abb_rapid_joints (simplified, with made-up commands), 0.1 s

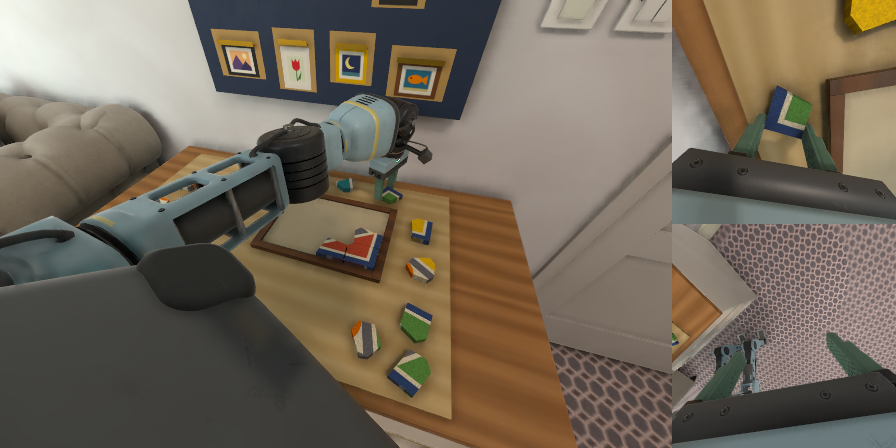R joints 39 122 11 108 126 -96 21, 376 -446 333, 0 0 -100, 0 -100 0, 110. L joints 114 18 -78 21 -102 86 -87, 707 344 29, 0 0 -100, -100 -2 0, 49. Torso joints 335. Base. Head 43 46. Camera 197 55 477, 51 48 -71, 68 -73 0
T_ROB_R: MoveAbsJ [38.7,121.6,11.5,107.6,125.8,-96.4,21.1], v10, fine, tool0;
T_ROB_R: g_MoveTo 110.0;
T_ROB_L: MoveAbsJ [113.6,17.9,-77.9,20.5,-101.6,85.6,-86.5], v10, fine, tool0;
T_ROB_L: g_MoveTo 48.6;
Set_torso [335.3];
Set_base [0.0,0.0,0.0];
Set_head [42.9,45.6];

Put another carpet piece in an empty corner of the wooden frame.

T_ROB_R: MoveAbsJ [38.7,121.6,11.5,107.7,125.8,-96.4,21.1], v10, fine, tool0;
T_ROB_L: MoveAbsJ [114.1,22.7,-77.8,30.1,-101.4,88.1,-79.9], v400, fine, tool0;
T_ROB_L: g_MoveTo 47.0;
Set_base [-0.1,0.2,0.0];
